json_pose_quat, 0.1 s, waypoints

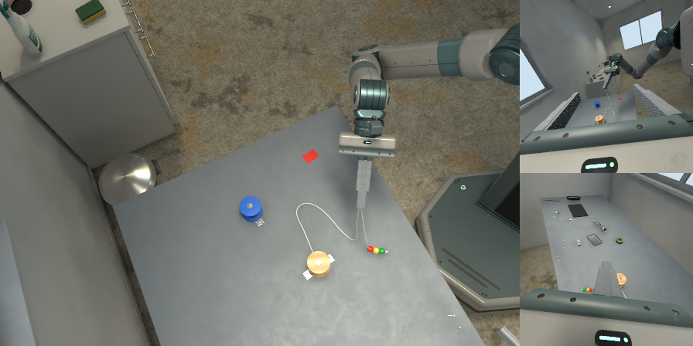R 515 -333 1102, 68 44 -59, 54 -84 0, 0. L 543 67 1238, -18 -98 -7, -97 19 -16, 128. Camera 929 -123 2305, -24 -34 -91, -65 75 -11
{"right": {"position": [0.515, -0.333, 1.102], "rotation": [0.129, -0.855, -0.252, -0.434], "gripper": 0.000}, "left": {"position": [0.543, 0.067, 1.238], "rotation": [0.488, 0.421, -0.598, 0.477], "gripper": 0.128}}

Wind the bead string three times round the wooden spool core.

{"right": {"position": [0.439, -0.431, 1.015], "rotation": [0.128, -0.855, -0.251, -0.435]}, "left": {"position": [0.544, 0.067, 1.238], "rotation": [0.487, 0.421, -0.598, 0.477]}}
